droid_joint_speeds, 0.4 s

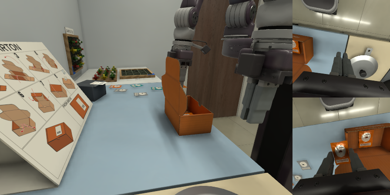R joints -27 24 40 89 -7 22 32, 420 -16 109, 10 0 -100, -3 100 -1, 44. L joints 19 37 3 127 7 9 -28, 380 296 121, 7 0 -100, 2 100 1, 6. Torso joints 711. Base. Camera 629 530 258, -16 -93 -34, -99 17 -2

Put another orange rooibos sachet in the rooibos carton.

[-0.47, 0.34, -0.17, -0.44, -0.12, 0.26, 0.70, 0.55, 0.00, 0.00, 0.00, 0.00, -0.01, 0.00, 0.01, 0.91, 0.000, 0.000, 0.000, 0.000]
